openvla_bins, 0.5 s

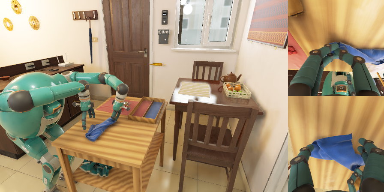R -349 159 986, 0 92 39, 3 -39 92, 116, tips 0 -68 146, 12 65 147, -12 66 147. L -201 153 1073, -30 83 46, -31 37 -87, 0, tips 0 4 144, 12 -1 146, -12 5 143. Base. Camera 1356, -1 -92 -39

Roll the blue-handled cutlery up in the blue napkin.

129 132 133 128 125 127 168 128 135 128 128 114 128 128 114 128 128 128 128 128 128 128 1 128 128 128 128 128 128 128 128 128 128 128 128
